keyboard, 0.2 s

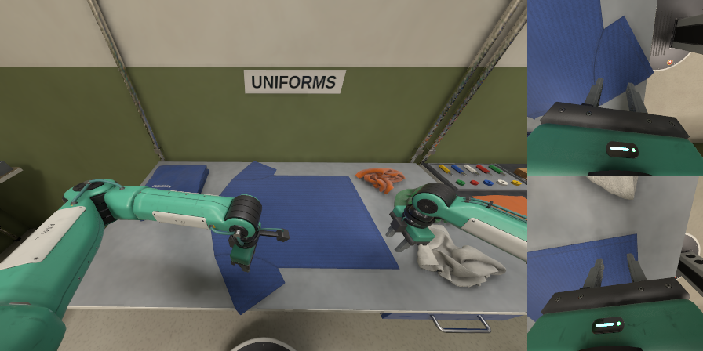R 441 551 310, 0 100 0, 0 0 -100, 44. L -44 524 239, 0 100 0, -26 0 -97, 44. Base. Head 0 40. Camera 1435, 0 64 76, 100 0 0

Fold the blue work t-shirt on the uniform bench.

R> f2 x6 L> a2 f16 s18 q7 x6
